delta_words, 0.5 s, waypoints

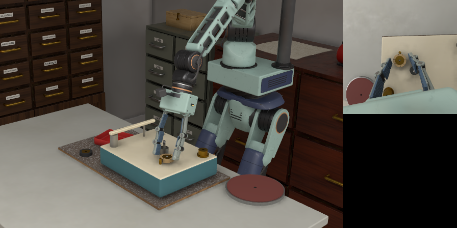R 1 713 1540, -22 91 -35, -84 1 54, 58. Base. Camera 828, 1 36 93, 100 -2 0

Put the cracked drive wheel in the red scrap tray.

R right 0 close 30 B500500500
